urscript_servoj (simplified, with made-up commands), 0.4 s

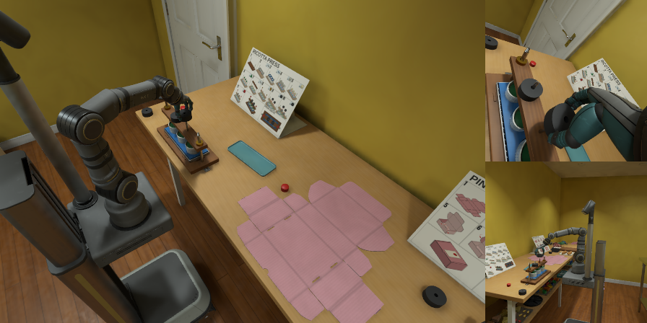R joints -30 -12 -4 117 3 38 -6, 406 192 1087, 0 1 -100, 86 50 0, 46, tips 13 10 105, 20 68 105, 5 69 105. Torso joints 539. Base. Camera 42 -739 1780, 41 58 -71, 82 -58 0
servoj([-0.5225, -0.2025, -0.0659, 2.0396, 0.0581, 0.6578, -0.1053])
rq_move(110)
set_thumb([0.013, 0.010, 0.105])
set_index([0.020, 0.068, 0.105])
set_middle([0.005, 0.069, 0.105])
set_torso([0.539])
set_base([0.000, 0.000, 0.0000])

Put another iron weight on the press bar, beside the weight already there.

servoj([-0.5195, -0.1992, -0.0679, 2.0566, 0.0539, 0.6393, -0.1091])
rq_move(159)
set_thumb([0.015, 0.039, 0.098])
set_index([0.019, 0.054, 0.103])
set_middle([0.005, 0.054, 0.101])
